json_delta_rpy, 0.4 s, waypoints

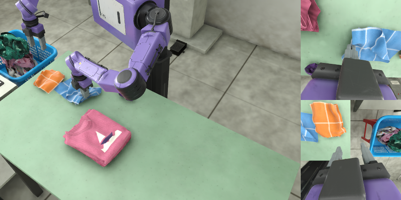R 392 -303 943, 9 2 -100, 42 -91 2, 60. L 360 49 836, 0 0 -100, 9 -100 0, 2. Base. Camera 720 919 1835, -43 -48 -76, -74 67 0

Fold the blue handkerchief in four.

{"right": {"position": {"x": 0.0, "y": 0.0, "z": -0.1}}, "left": {"position": {"x": -0.6, "y": 5.1, "z": -10.1}, "rotation": {"roll": 0.0, "pitch": -0.1, "yaw": 0.0}, "grip": 0.18}}
